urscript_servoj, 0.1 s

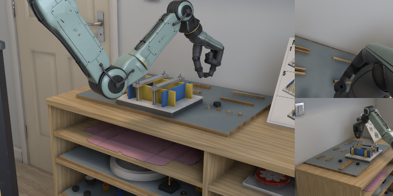R joints 7 26 105 -6 -94 7, 698 -85 126, 1 -1 -100, 95 -30 1, 11, tips 19 34 148, 21 75 150, 8 54 76, -13 52 67. Torso joints 590. Base. Camera -442 -1012 495, 64 70 -31, 74 -68 0
servoj([0.1304, 0.4603, 1.8321, -0.1116, -1.6400, 0.1291])
rq_move(230)
set_thumb([0.019, 0.034, 0.148])
set_index([0.021, 0.075, 0.150])
set_middle([0.008, 0.054, 0.076])
set_ring([-0.013, 0.052, 0.067])
set_torso([0.590])
set_base([0.000, 0.000, 0.0000])

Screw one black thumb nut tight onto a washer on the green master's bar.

servoj([0.1031, 0.4274, 1.9651, 0.0064, -1.7505, -0.0065])
rq_move(255)
set_thumb([0.021, 0.046, 0.145])
set_index([0.023, 0.063, 0.147])
set_ring([-0.013, 0.051, 0.067])
set_base([0.000, 0.000, -0.0005])
